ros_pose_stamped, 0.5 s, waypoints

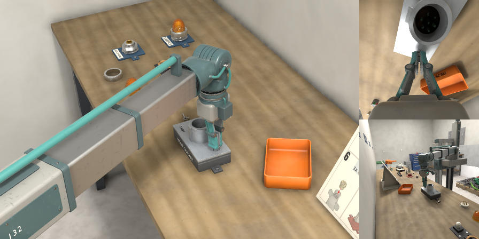R 471 -690 66, 0 0 -100, 41 -91 0, 2. Base. Camera -614 -218 971, 77 -27 -57, -38 -92 -7
pose: {position: {x: 0.4706, y: -0.6903, z: 0.0662}, orientation: {x: -0.978, y: -0.210, z: 0.001, w: 0.001}}
gripper: {position: 0.0024}
base: {forward: 0.0000, left: 0.0000, turn_left: 0.000}

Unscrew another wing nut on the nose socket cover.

pose: {position: {x: 0.4707, y: -0.6901, z: 0.0663}, orientation: {x: -0.630, y: -0.777, z: 0.001, w: 0.000}}
gripper: {position: 0.0000}
base: {forward: -0.0001, left: 0.0000, turn_left: 0.000}
